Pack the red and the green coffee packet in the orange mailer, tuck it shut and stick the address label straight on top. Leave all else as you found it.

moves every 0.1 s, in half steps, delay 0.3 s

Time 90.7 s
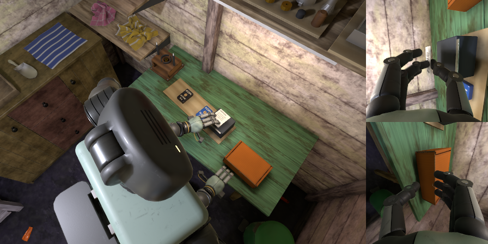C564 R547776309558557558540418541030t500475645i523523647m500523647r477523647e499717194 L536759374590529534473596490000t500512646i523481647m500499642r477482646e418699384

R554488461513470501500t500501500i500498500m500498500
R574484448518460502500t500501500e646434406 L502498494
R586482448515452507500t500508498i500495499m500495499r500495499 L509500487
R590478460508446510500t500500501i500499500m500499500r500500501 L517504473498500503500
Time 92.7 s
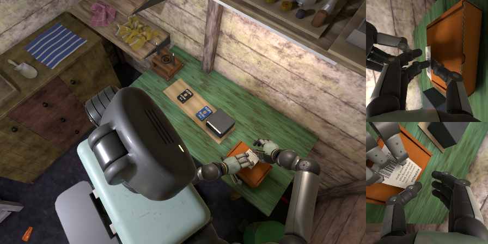C564 R589761338483587547513455588020t500480645i523518646m500518647r477518646e579694234 L573767321581549531457587475000t500512646i523481647m500499642r477482646e455723345

hold
hold
hold
hold
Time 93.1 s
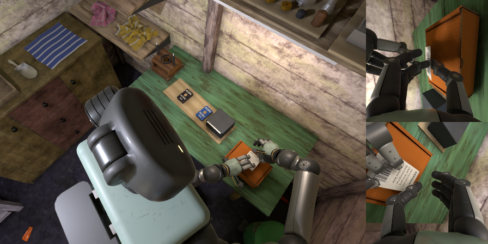C564 R589761338483587547513455588020t500480645i523518646m500518647r477518646e579694234 L574767321581549531457587475000t500512646i523481647m500499642r477482646e455723345

L497498501
L496498502
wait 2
R497500501 L496500500
R494510498 L494504498504500498500
R491522496 L493510500508500495500
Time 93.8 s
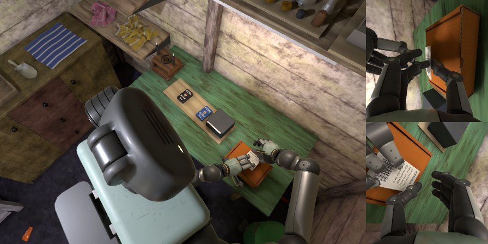C564 R589761338483587547513455588020t500480645i523518646m500518647r477518646e579694234 L573767321581549531457587475000t500512646i523481647m500499642r477482646e455723345

R491534496 L493516500507500497500
R491542496 L496522500506500499500
R492542497 L497520501
R497534501 L497516501
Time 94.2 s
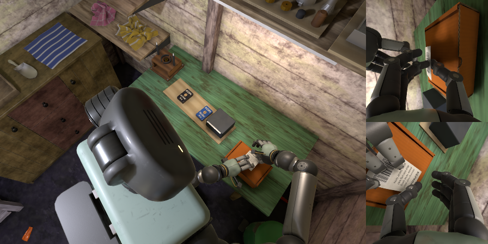C564 R588765337483587547513455588020t500480645i523518646m500518647r477518646e578695233 L572769321582547532458588479000t500512646i523481647m500499642r477482646e455724344

R497526501 L501510503
R497520501 L504502505
R497514501 L505498508
R497512498 L503498507
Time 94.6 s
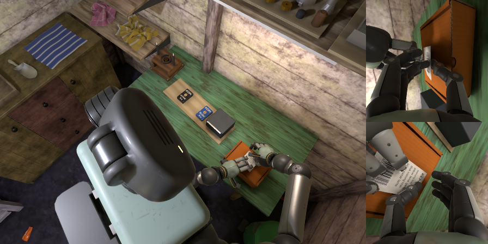C564 R587774337483587547513455588020t500480645i523518646m500518647r477518646e575698234 L573773321582546533458589480000t500512646i523481647m500499642r477482646e455724342

R497510498
R497508501
Rt500495502
Rt500494503
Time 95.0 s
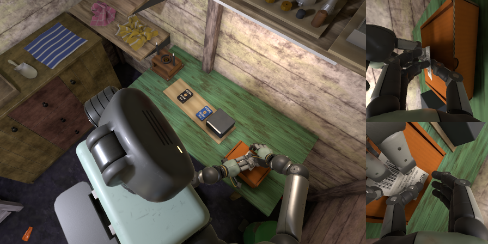C564 R587775337483587547513455588016t500484643i523518646m500518647r477518646e575698234 L574773322582546533458589480000t500512646i523481647m500499642r477482646e456724343

Rt500493503
Rt500492503
Rt500492503 L499498502
Rt500491504 L501498503
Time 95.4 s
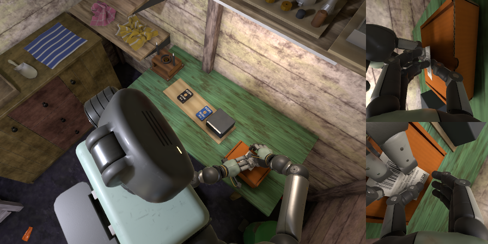C564 R587775337483587547513455588016t500484643i523518646m500518647r477518646e575698235 L574773323582546533458589480000t500512646i523481647m500499642r477482646e456724343

Rt500490504
L499500502
Rt500490504
hold
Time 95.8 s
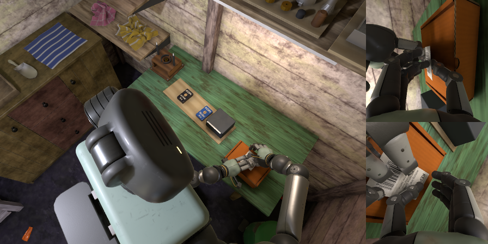C564 R587775337483587547513455588017t500483644i523518646m500518647r477518646e575698235 L574773323582546533458589480000t500512646i523481647m500499642r477482646e456724343

Rt500489503 Lt500502499m500496501
Rt500489503
Rt500488503 Lt500502498m500497500
Lt500502498m500496500
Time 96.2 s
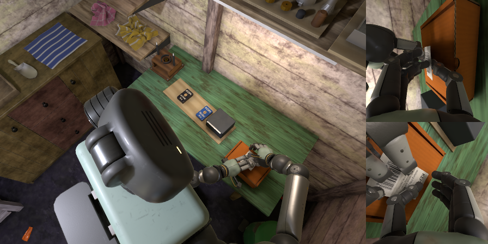C564 R587775337483587547513455588017t500482645i523518646m500518647r477518646e575698235 L574773323582546533458589480000t500512646i523481647m500498642r477482646e456724343

Lm500496501
Rt500488503 Lt500500499m500495502
Lt500498500m500495502
Rt500487503 Lt500496501m500495501
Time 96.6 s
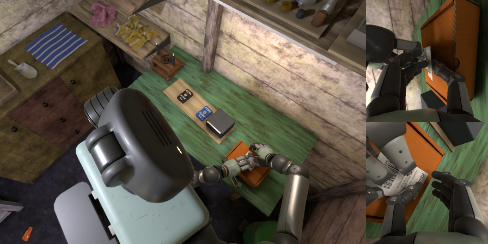C564 R587775337483587547513454588018t500482644i523518646m500518647r477518646e575698235 L574773323582546533458589480003t500514644i523481647m500494642r477482646e456724343

Lm500496501
Lt500496501m500496501
Rt500487504 Lm500496501
Lt500500501m500496501
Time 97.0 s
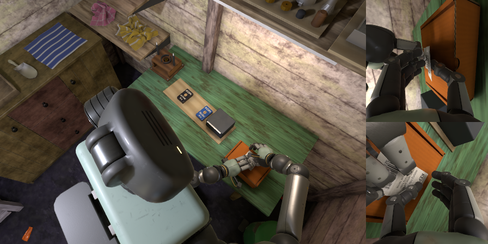C564 R587775337483587547513454588019t500481644i523518646m500518647r477518646e575698235 L574773323582546533458589480006t500512644i523481647m500488644r477482646e456724343

Lt500502501m500496500
Lt500505501m500496500
Lt500505500m500496500
Lt500503499m500495501
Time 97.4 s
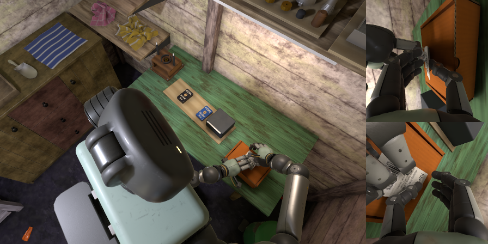C564 R587775337483587547513454588019t500481645i523518646m500518647r477518646e575698235 L574773323582546533458589480008t500511645i523481647m500484645r477482646e456724343

Lt500502498m500495501
Rt500488503
Lt500499498
Lt500498499
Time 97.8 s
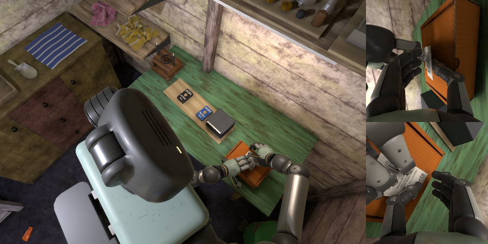C564 R587775337483587547513454588019t500481645i523518646m500518647r477518646e575698235 L574773323582546533458589480017t500514645i523481647m500479645r477482646e456724343

Lt500496501
Lt500496501
Rt500489503 Lt500496501
L498500499t500497501
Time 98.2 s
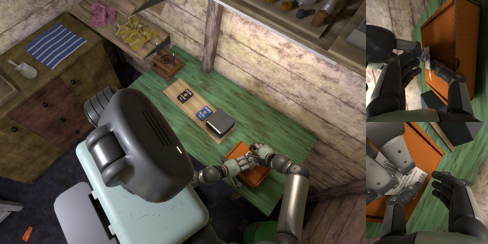C564 R587775337483586547513454588019t500481645i523518646m500518647r477518646e575698235 L574773323582546533458589480018t500513644i523481647m500477646r477482646e456724343

L498500496t500500502
R497516498 L493498493t500503502
L490498489t500506501
L492498490t500506500
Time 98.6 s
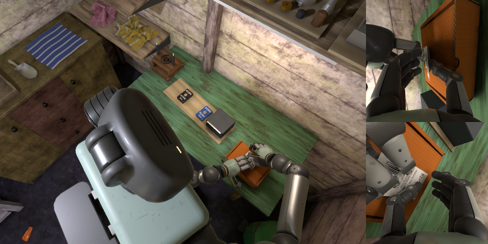C564 R587775337483587547513454588019t500481645i523518646m500518647r477518646e575698235 L574773323582546533458589480014t500510645i523481647m500477646r477482646e456724343

L493500493t500502499m500499500
L492500495t500500499m500499501
L492500495t500498499m500498501
L493498496
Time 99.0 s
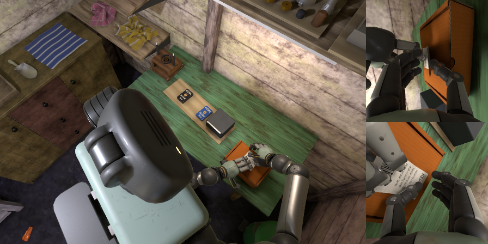C564 R587775337483587547513454588018t500481644i523518646m500518647r477518646e575698235 L572773321582546533458589480020t500515646i523481647m500477646r477482646e455724342

L494498494
L493500493e502500501
L493500493
L493500496
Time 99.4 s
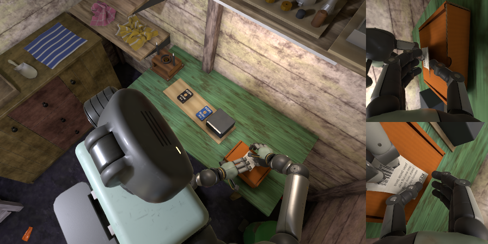C564 R587775337483587547513455588018t500481644i523518646m500518647r477518646e575698235 L571773319582546533458589480020t500514645i523481647m500476647r477482646e454724341

R497512498 L491498492
R497506498 L486494489
R497502498 L485492486
R497500498t500489503 L485492486
